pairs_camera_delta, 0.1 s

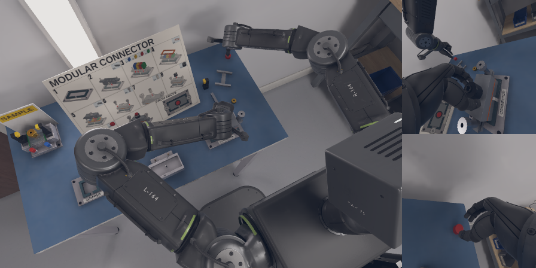R 115 -341 1006, -4 35 94, 29 -89 35, 29, tips 13 19 105, 20 60 106, 6 60 105, -8 34 55, -18 33 50. L 79 -45 838, -4 35 94, -29 89 -35, 41, tips 13 -13 105, 20 -66 106, 5 -66 105, -8 -34 54, -18 -33 49. Base. Camera 1711, 4 -35 -94

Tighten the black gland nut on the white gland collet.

R: position x=+0 y=+0 z=+0 thumb thumb_x=+0 thumb_y=+0 thumb_z=+0 middle middle_x=+0 middle_y=+0 middle_z=+0 ring ring_x=+0 ring_y=+0 ring_z=+0 little little_x=+0 little_y=+0 little_z=+0 | L: position x=+1 y=+0 z=+0 rotation rx=+1.0 ry=-8.9 rz=-23.9 grip=+1 thumb thumb_x=+0 thumb_y=+0 thumb_z=+0 index index_x=+0 index_y=+0 index_z=+0 middle middle_x=+0 middle_y=+0 middle_z=+0 ring ring_x=+0 ring_y=+0 ring_z=+1 little little_x=+0 little_y=+0 little_z=+0 | base forward=+0 left=+0 turn_left=+0.0
